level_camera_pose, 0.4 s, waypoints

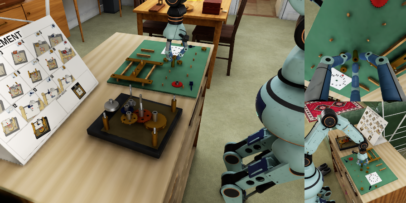R 88 443 897, -1 100 0, -99 -1 11, 24, tips 0 -20 146, 17 10 146, -17 10 146. Base. Camera 500, -1 61 79, 100 1 0
R522611474499600500401499511024t500500500i500500500m500500500 B500500500

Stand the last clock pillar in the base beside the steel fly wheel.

R522612474499600500401499511022t500502500i498499500m501499500
